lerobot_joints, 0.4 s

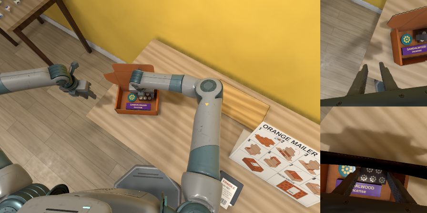R joints 83 13 -105 87 76 -71 78, 640 -1 45, 13 0 -99, 0 -100 0, 79. L joints 109 51 -124 115 91 -61 61, 566 277 162, 9 -9 -99, -1 -100 9, 35. Torso joints 750. Base. Camera 182 -162 1042, 37 6 -93, 7 -100 -4
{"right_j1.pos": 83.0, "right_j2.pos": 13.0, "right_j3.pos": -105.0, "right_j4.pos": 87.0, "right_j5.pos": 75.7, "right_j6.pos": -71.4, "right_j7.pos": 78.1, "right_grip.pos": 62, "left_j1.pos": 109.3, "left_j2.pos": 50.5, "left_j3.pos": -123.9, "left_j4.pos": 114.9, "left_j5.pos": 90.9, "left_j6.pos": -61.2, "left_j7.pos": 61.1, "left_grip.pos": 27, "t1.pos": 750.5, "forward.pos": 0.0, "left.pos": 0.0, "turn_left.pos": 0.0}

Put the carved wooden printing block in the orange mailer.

{"right_j1.pos": 81.8, "right_j2.pos": 12.6, "right_j3.pos": -106.2, "right_j4.pos": 86.1, "right_j5.pos": 74.4, "right_j6.pos": -69.8, "right_j7.pos": 78.4, "right_grip.pos": 57, "left_j1.pos": 109.3, "left_j2.pos": 50.5, "left_j3.pos": -123.9, "left_j4.pos": 115.0, "left_j5.pos": 90.9, "left_j6.pos": -61.1, "left_j7.pos": 61.1, "left_grip.pos": 27, "t1.pos": 750.6, "forward.pos": -0.1, "left.pos": 0.1, "turn_left.pos": 0.0}
